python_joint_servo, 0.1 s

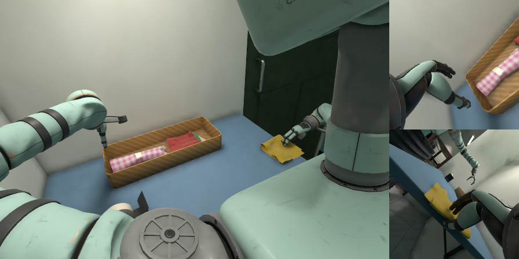R joints 27 52 0 60 158 -120 -63, 461 -388 792, 12 51 -85, 0 86 51, 24, tips 13 20 104, 18 58 105, 3 56 105. L joints 94 81 -80 105 78 -67 76, 611 301 1002, 17 9 -98, -99 0 -17, 68, tips 13 1 105, 18 -80 105, 3 -80 105. Torso joints 197. Base. Camera -21 227 1370, 77 -31 -56, -42 -91 -8
right.servo_j([0.467, 0.904, -0.002, 1.043, 2.758, -2.088, -1.108])
right.gripper.move(0.024)
right.move_thumb(0.013, 0.020, 0.104)
right.move_index(0.018, 0.058, 0.105)
right.move_middle(0.003, 0.056, 0.105)
left.servo_j([1.647, 1.418, -1.388, 1.841, 1.354, -1.174, 1.334])
left.gripper.move(0.068)
left.move_thumb(0.013, 0.001, 0.105)
left.move_index(0.018, -0.080, 0.105)
left.move_middle(0.003, -0.080, 0.105)
torso.move(0.197)
base.move(0.000, 0.000, 0.000)

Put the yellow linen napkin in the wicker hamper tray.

right.servo_j([0.467, 0.909, -0.002, 1.047, 2.766, -2.091, -1.101])
right.gripper.move(0.017)
right.move_thumb(0.013, 0.024, 0.104)
right.move_index(0.018, 0.054, 0.105)
right.move_middle(0.003, 0.051, 0.105)
left.gripper.move(0.069)
left.move_thumb(0.013, 0.001, 0.104)
left.move_middle(0.003, -0.080, 0.106)
